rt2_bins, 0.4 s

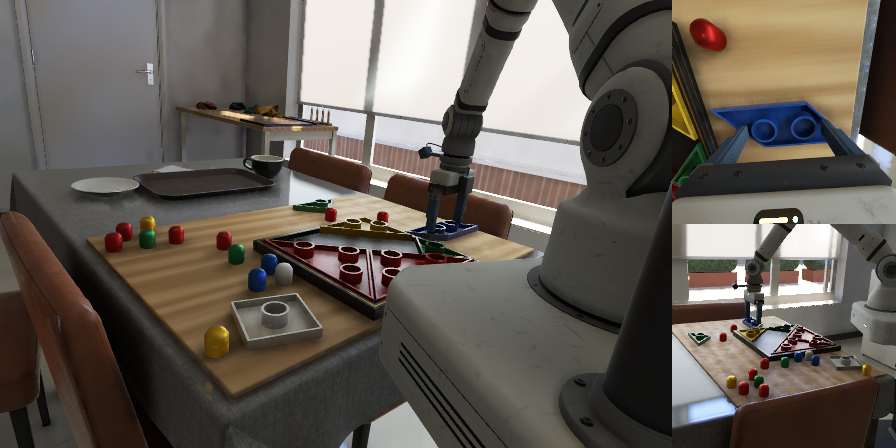R 590 -160 40, 0 0 -100, 42 -91 0, 104. Camera -200 398 321, 89 -33 -32, -32 -94 9

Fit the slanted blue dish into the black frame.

0 128 128 126 128 128 128 68
